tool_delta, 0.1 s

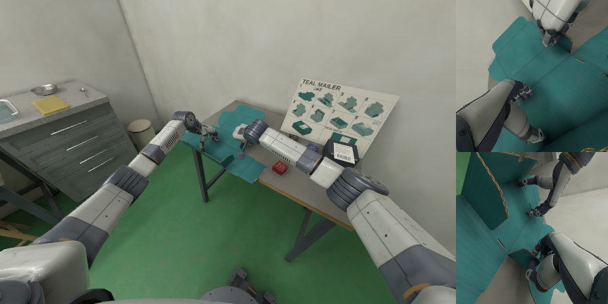R 84 486 592, 36 80 47, -79 0 61, 0, tips 16 37 107, 19 50 108, 7 45 66, -9 40 58, -21 40 53. L -97 526 617, 1 100 1, -68 1 -74, 78, tips 14 2 124, 22 -89 125, 5 -92 125, -13 -92 122, -28 -93 108. Base. Head 6 44. Camera 1342, 0 69 73, 100 0 0

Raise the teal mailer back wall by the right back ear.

R524504494500497499500t503519488i504484487m500500498r500501499l500501499 L497502524498501499485t501495501i498499500m499500501r500500500l500500501 B500500500 E500500
